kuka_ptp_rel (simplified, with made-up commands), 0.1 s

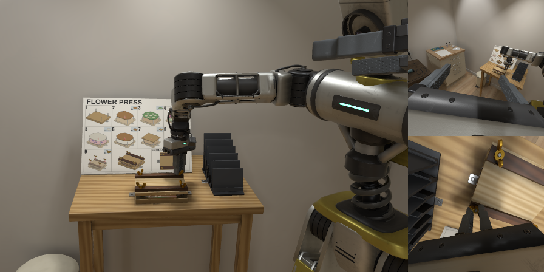R joints 88 23 117 92 93 64 140, 217 -594 66, 0 0 -100, 97 23 0, 14. L joints 56 44 4 108 -68 86 -26, 410 203 542, 32 -93 -20, -94 -29 -20, 110. Torso joints 467. Base. Camera 787 512 576, -49 -82 -29, -86 50 5

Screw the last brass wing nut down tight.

R: PTP_REL {A1 0.08, A2 -0.22, A3 0.04, A4 0.42, A5 0.44, A6 -0.37, A7 -0.17}
R: GRIP(46.3)
